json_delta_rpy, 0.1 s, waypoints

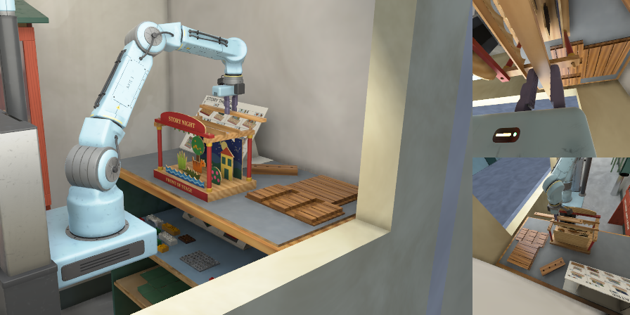R 621 82 295, 0 -1 -100, 100 -2 0, 21. Camera -467 -1150 603, 64 71 -28, 75 -67 1

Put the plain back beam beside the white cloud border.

{"arm": {"position": {"x": 41.0, "y": 81.2, "z": -19.9}, "rotation": {"roll": 0.2, "pitch": -0.4, "yaw": 0.2}, "grip": 0.00}}
